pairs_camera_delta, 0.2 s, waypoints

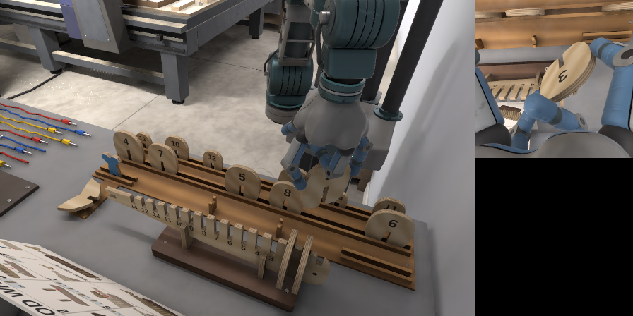R 140 33 536, -2 78 63, 33 60 -73, 84, tips 0 -126 136, 74 0 157, 0 -23 98, -31 0 159. Base. Camera 578, 3 -78 -63

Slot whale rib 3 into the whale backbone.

position x=-26 y=+5 z=-36 rotation rx=+0.0 ry=-13.0 rz=-10.1 thumb thumb_x=+0 thumb_y=+0 thumb_z=+0 index index_x=-18 index_y=+0 index_z=+1 middle middle_x=+0 middle_y=+0 middle_z=+1 ring ring_x=+16 ring_y=+0 ring_z=-5 | base forward=+0 left=+0 turn_left=+0.0
